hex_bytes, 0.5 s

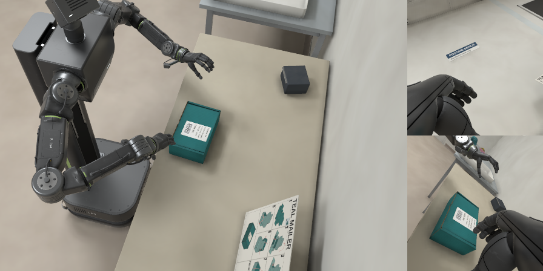R -86 1338 787, 10 99 5, 54 -10 84, 70, tips 12 -2 104, 18 81 106, 3 81 105, -10 81 103, -23 82 89. L 80 1330 1161, 67 45 -59, -38 89 25, 70, tips 13 2 105, 18 -80 106, 3 -80 105, -10 -81 102, -23 -82 89. Base. Camera 2373, 5 84 54, 100 -6 0

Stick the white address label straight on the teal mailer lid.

done
